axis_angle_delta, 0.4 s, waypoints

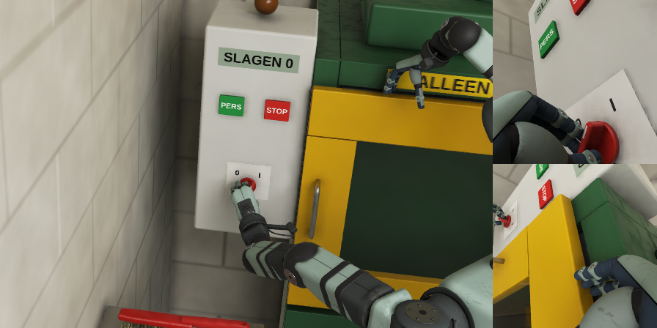R 507 -204 1405, 0 0 -100, 100 0 0, 81, tips 13 -10 103, 18 89 104, 3 90 105, -11 90 102. L 778 3 1099, 78 -58 -23, -42 -22 -88, 9, tips 15 -27 104, 16 -51 107, 3 -46 105, -10 -41 103. Camera -555 1201 2073, 67 -60 -45, -64 -77 8

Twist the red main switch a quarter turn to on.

right position: -0.3 -0.1 0.1; rotation: 0.04 -0.94 0.33 0.1
left position: -3.6 3.3 0.0; rotation: 0.18 0.88 -0.44 0.2; gripper: 3.6; thumb: -0.2 1.3 0.0; index: 0.1 -1.5 -0.4; middle: 0.0 -1.8 -0.1; ring: 0.0 -1.8 0.0
